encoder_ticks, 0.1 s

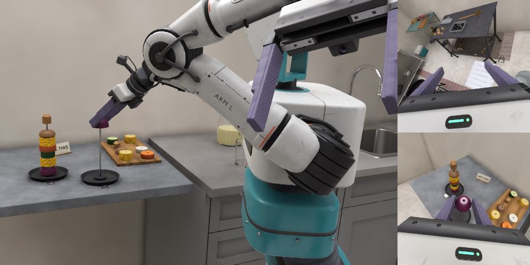R joints 87 60 -69 116 -128 92 69, 572 -336 198, 68 -25 -69, -35 -94 -1, 51. L joints 119 -13 21 127 62 99 -91, 131 486 423, 24 71 -66, 78 -55 -31, 128. Torso joints 367. Base. Camera 243 891 494, 1 -97 -25, -100 -3 6
3033,2730,1261,3365,587,3097,2835,51,3403,1898,2284,3491,2755,3179,1011,128,367,0,0,2048

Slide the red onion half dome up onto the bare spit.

3021,2733,1256,3370,578,3088,2841,50,3403,1898,2284,3491,2754,3180,1012,128,367,0,0,2048
